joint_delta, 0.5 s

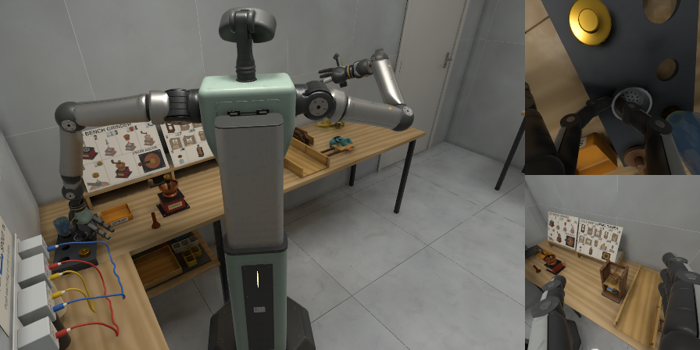R joints 5 71 27 109 -67 33 152, 522 -340 568, 51 79 -34, 85 -52 6, 126, tips 0 -75 145, 23 74 147, 0 74 147, -23 74 147. L joints 56 97 -130 79 -16 11 -12, 101 732 61, -1 7 -100, 5 100 7, 2, tips 0 12 145, 23 -103 129, 0 -8 147, -23 -103 129. Torso joints 871. Base. Camera -1010 5 997, 85 -4 -52, -6 -100 -3

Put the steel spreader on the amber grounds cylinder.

R499499502500499500499500i500500500r500500500 L501533541526457491468498t500488494i500511509m500519490r500511509 B500500500
